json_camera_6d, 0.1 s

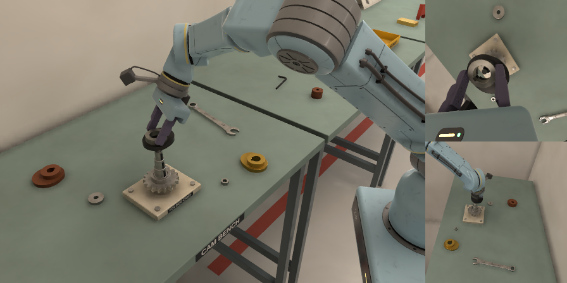R -128 -31 858, -45 83 33, -43 -52 74, 45. Camera 639, 0 -82 -58
{"arm": {"position": [-0.128, -0.031, 0.858], "rotation": [-0.783, -0.191, -0.592, -0.431, -0.521, 0.737], "gripper": 0.045}}

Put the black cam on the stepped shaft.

{"arm": {"position": [-0.126, -0.009, 0.872], "rotation": [-0.786, -0.194, -0.586, -0.423, -0.523, 0.740], "gripper": 0.036}}
